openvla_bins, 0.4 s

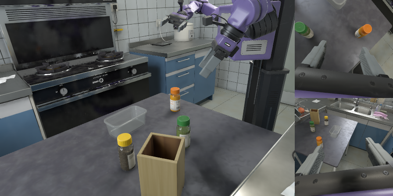R 126 -389 1037, -50 60 -62, -86 -41 31, 94. L 195 -100 660, -46 73 50, 21 -46 86, 76. Camera 1138, -7 -91 -40

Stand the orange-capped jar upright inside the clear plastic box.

128 128 128 128 128 128 255 107 134 168 124 179 148 206
